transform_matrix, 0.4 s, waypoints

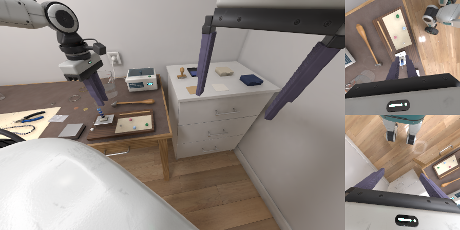R 368 51 309, 0 0 -100, 0 100 0, 128. L 297 497 167, 0 1 -100, -87 -50 0, 21. Camera 138 45 450, 60 40 -69, 55 -83 0
right matrix: -1.000 0.001 0.000 0.368 0.001 1.000 0.002 0.051 0.000 0.002 -1.000 0.309; gripper: 0.128
left matrix: 0.500 -0.866 0.000 0.297 -0.866 -0.500 0.009 0.497 -0.008 -0.005 -1.000 0.167; gripper: 0.021

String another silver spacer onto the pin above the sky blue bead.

right matrix: -1.000 0.001 0.000 0.369 0.001 1.000 0.002 0.051 0.000 0.002 -1.000 0.309
left matrix: 0.392 -0.920 -0.001 0.307 -0.920 -0.392 0.001 0.460 -0.001 0.001 -1.000 0.068
